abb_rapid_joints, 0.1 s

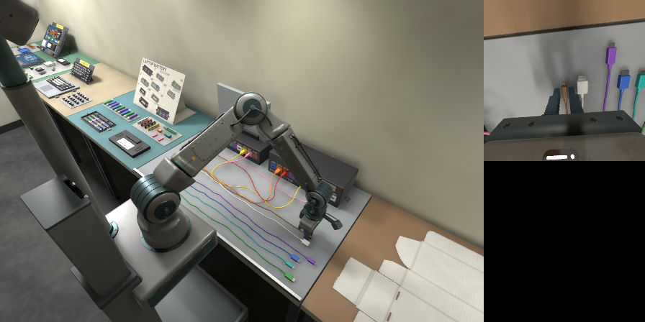R joints 10 59 -46 104 59 45 4, 428 -347 12, 0 0 -100, -100 3 0, 17. Torso joints 543. Base. Camera -180 -532 890, 58 49 -66, 64 -77 -1
MoveAbsJ [10.0,58.7,-45.8,104.0,59.3,45.2,3.7], vmax, fine, tool0;
g_MoveTo 16.9;
Set_torso [543.0];
Set_base [0.0,0.0,0.0];

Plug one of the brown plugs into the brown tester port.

MoveAbsJ [10.1,58.9,-45.7,104.0,59.4,45.0,3.7], vmax, fine, tool0;
g_MoveTo 0.0;
Set_base [0.2,0.0,0.0];
